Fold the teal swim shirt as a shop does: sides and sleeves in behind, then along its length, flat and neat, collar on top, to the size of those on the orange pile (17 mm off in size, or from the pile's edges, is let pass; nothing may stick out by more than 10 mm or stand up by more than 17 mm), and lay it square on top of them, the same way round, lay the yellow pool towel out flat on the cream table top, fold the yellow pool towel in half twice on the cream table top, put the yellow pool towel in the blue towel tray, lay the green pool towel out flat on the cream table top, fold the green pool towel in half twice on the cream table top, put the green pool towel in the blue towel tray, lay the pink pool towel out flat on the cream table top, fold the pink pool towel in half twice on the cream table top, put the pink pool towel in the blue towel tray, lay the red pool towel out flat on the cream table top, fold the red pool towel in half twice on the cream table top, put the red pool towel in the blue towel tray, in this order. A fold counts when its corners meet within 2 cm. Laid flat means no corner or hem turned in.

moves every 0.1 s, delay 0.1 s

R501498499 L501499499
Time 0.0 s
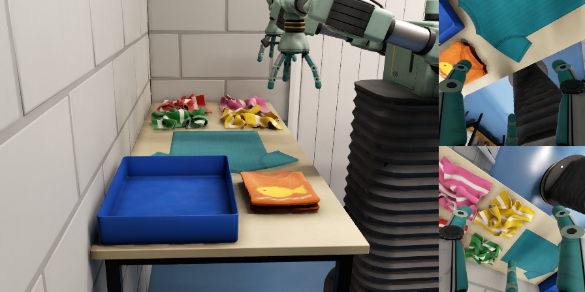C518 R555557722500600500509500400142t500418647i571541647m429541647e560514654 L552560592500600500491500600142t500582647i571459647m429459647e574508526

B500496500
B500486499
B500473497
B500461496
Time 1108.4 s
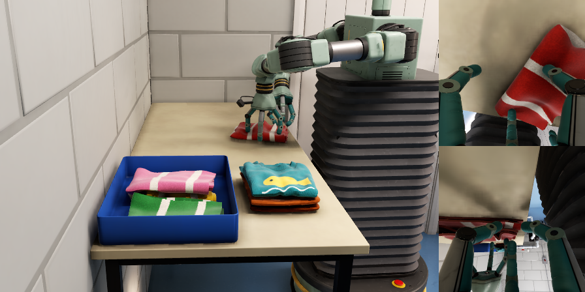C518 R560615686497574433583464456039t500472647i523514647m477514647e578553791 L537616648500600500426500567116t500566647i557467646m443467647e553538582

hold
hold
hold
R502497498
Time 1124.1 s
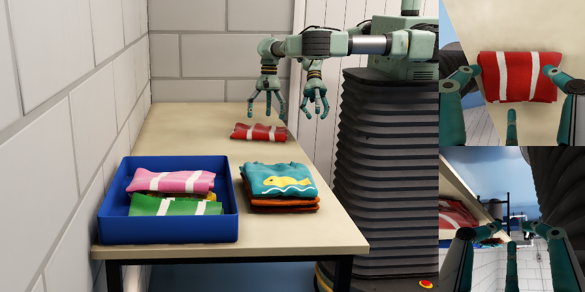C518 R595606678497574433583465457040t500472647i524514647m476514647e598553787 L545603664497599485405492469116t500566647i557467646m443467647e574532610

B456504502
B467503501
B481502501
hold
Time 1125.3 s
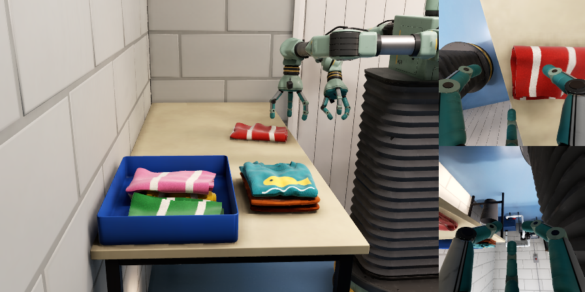C518 R612606677497574433583464457040t500472647i524514647m476514647e618553786 L562603663497599485405492469116t500566647i557467646m443467647e595533609

hold
hold
hold
R500495503501500500500 L500497499500501502500t500492500i492504500m507504500
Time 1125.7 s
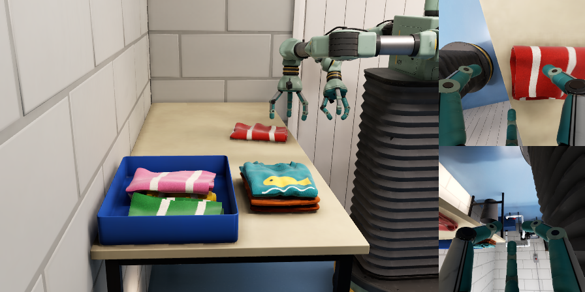C518 R612606677498574433583464457040t500472647i524514647m476514647e618553786 L562603663497599485405492469116t500566647i557467646m443467647e595533609

R498491506502500500500 L499496499501503503500t500488500i489506500m510506500
R495486511503501500500 L497495500501505506500m510506500
R494482514504501501500 L497494500501506507500t500493500i495503500m504503500
R492479517505501501500 L495494500501508509500t500504500m501501500
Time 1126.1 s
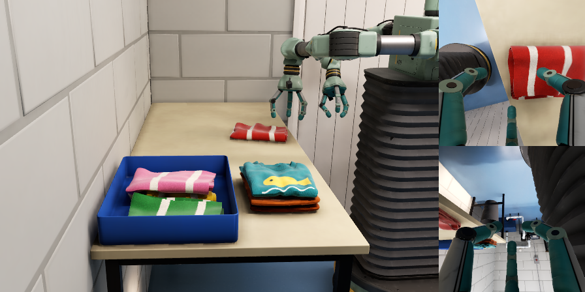C518 R611604680497576435583465456040t500472647i524514647m476514647e619550787 L561603663493599485405489472094t500555647i547473646m452472647e595532609

R490478520506501501500 L494494499501508510500t500497500i487508499m513507499
R487477522507501500500 L494495500502509511500t500503500i499500500m502501500
R485476523507502500500 L493496500502510511500t500499500i499500500m502501500
R483476524508502500500 L492497500502511512500t500499500i506497501m495497501
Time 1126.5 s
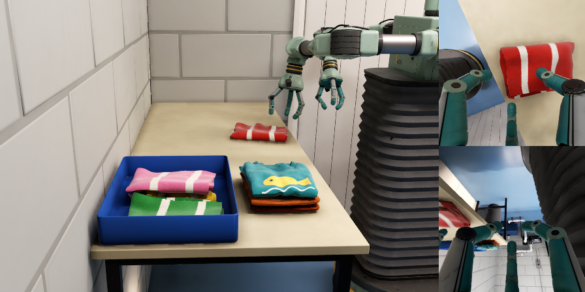C518 R607597687496580440583469453040t500472647i524514647m476514647e621543790 L559601663481597488404479480085t500555647i541476646m458476646e595531606

R482476525508502500500 L491498500502511513500i503498500m497498500
R480477526509502500500e506476506 L491498500502512513500i502499500m498499500
R479478526509503500500 L490499500502512513500t500499500
R478480526509503500500 L490500500502512513500
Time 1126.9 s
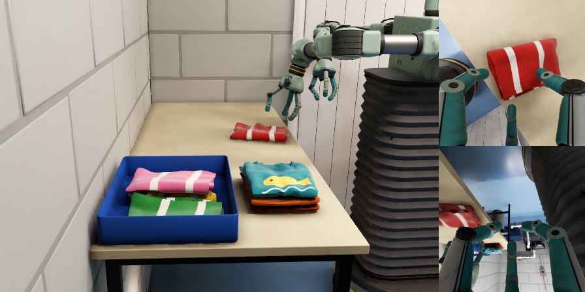C518 R601590695495585447581473448040t500472647i524514647m476514647e624536793 L555601664467594493406466492090t500554647i546474647m454473647e596531602

R477482525509504500500 L490502500502512514500
R475483524510504500500 L490505500502511514500
R474485523510504499500 L490507500502511513500
R474486521509504499500 L490510501502511512500
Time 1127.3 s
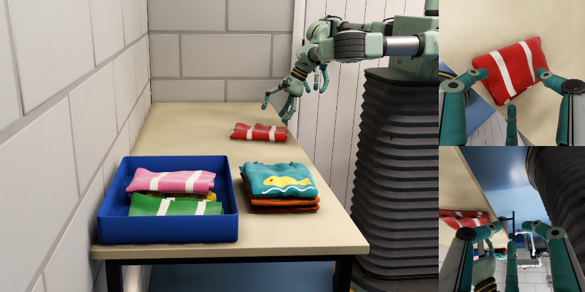C518 R593585704493590456579478443040t500472647i524514647m476514647e626530794 L551602664453588500412453503090t500553647i546474647m454473647e596533598

R475488519508504499500 L490511500502510511500
R476490517508504499500 L491511500502509510500
R478491515507504499500 L492510500502508509500
R481493513507504500500 L494509500501507508500
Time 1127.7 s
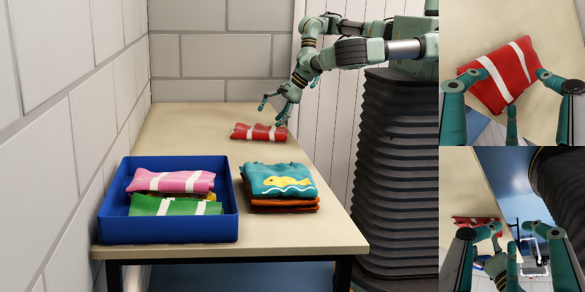C518 R585582711493593464576482438040t500472647i524514647m476514647e624527793 L547606665443582508419443511090t500553647i546474647m454473647e597537594

R484494511505503500500 L495507500501505507500
R490496507504502500500 L497505500
hold
L500500499500501501500
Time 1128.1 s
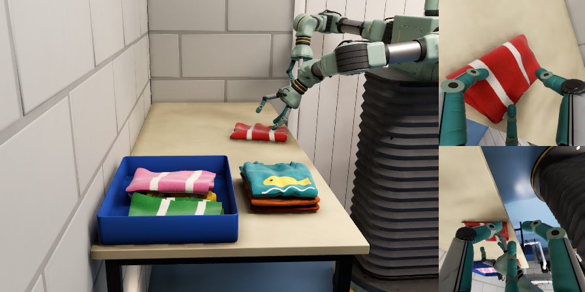C518 R580581714492595470574485434040t500472647i524514647m476514647e623525791 L545608665439578512423437515090t500553647i546474647m454473647e597541593

hold
hold
hold
R498499498500501500500
R495499498499502500500
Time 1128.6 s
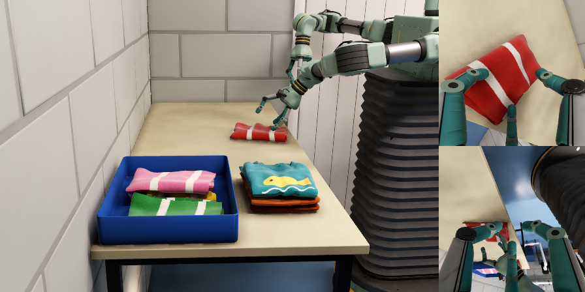C518 R579580715492595470574486434040t500472647i524514647m476514647e622524791 L545608665438578512424437515090t500553647i546474647m454473647e597542592

R492499498498503500500
R490500498498503500500
R488500498498503500500
R486500498498504500500
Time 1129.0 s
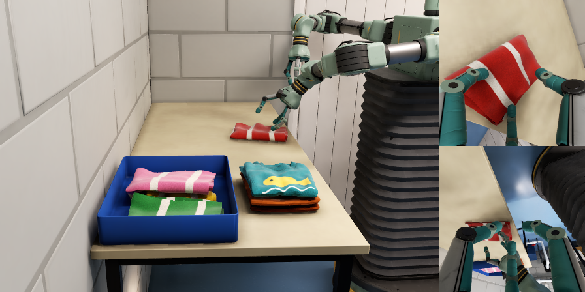C518 R577581714491595469572484432040t500472647i524514647m476514647e622525791 L545608665438578512424437515090t500553647i546474647m454473647e597542592

R484501497497505499500
R482501497497505499500e492500493
R480502496496506499500
R479502496496506499500
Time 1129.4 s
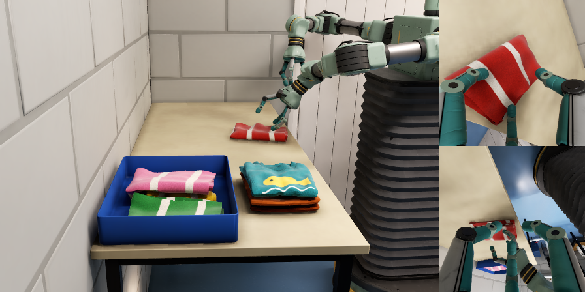C518 R571581714491594466568481429040t500472647i524514647m476514647e620526789 L545608665438578512424437515090t500553647i546474647m454473647e597542592

R477503496496507499500
R476504495496508499500 L501499499
R475505495495508499500
R474506495495509498500
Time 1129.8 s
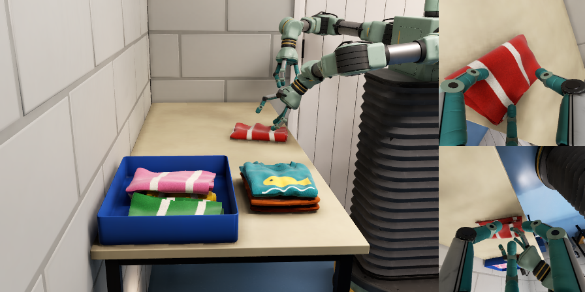C518 R563583712489592463562477425040t500472647i524514647m476514647e617527787 L545608665438578512424437515090t500553647i546474647m454473647e597542592

R473507494494509498500
R471507494494509498500
R470508494494510498500 L501500499
R470508493494510497500
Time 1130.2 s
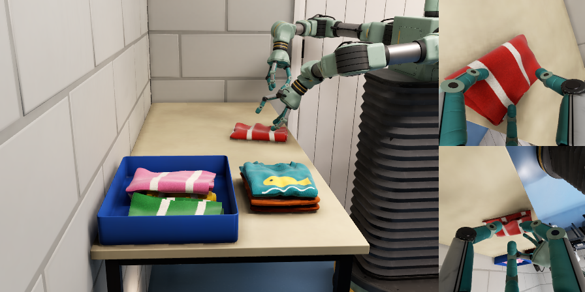C518 R554585711488590458554471421040t500472647i524514647m476514647e613529784 L545609665438578512424437515090t500553647i546474647m454473647e597542592

R469509492493511497500
R468509490493511497500 L501500499
R466510485492512497500
R464511479492513496500 L502500500
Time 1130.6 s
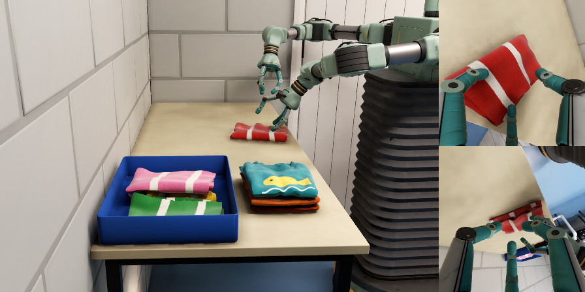C518 R544589708486587453543463418040t500472647i524514647m476514647e609533779 L545609665438578512424437515090t500553647i546474647m454473647e597542592

R463513473491513495500 L502501500
R463514468491514495500
R465516466491513495500 L501501499
R469516465491513495500 L501501499
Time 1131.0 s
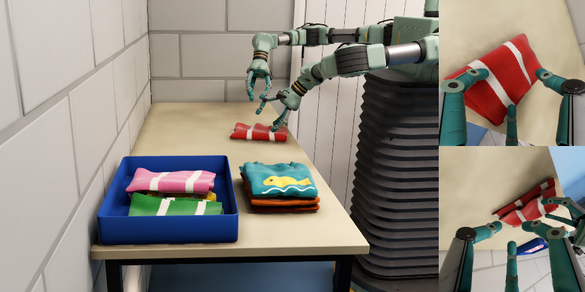C518 R531593700484583447529453417040t500472647i524514647m476514647e602538770 L545610665438578512424437515090t500553647i546474647m454473647e597543592

R474515467492511495500 L501502499
R479515470493510496500
R485514474495508497500 L501502499
R489514477496507498500 L501502499
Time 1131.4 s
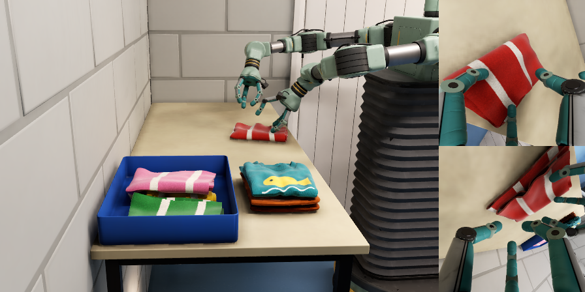C518 R522598690482579442516444419040t500472647i524514647m476514647e596544759 L545610665438578512424437515090t500553647i546474647m454473647e597543593

R493513480497505498500 L502503499
R494512482497504498500 L502503500
R495511484498503498500 L502503500
R497511485498503499500 L501503500
